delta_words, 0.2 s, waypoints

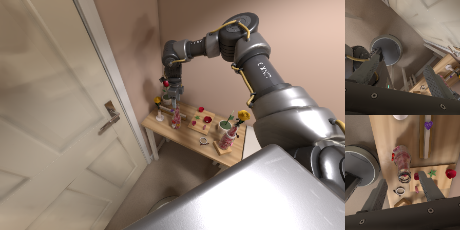R 23 466 523, 8 100 -1, 34 -2 94, 61. L -320 82 -27, -8 99 7, 2 -7 100, 87. Base. Head -25 48. Camera 713, 0 74 67, 100 0 0

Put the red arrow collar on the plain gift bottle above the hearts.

R right 28 up 5 near 14 cw 7 tipright 2 open 3 L down 1 tipright 1 B500500500 E502500
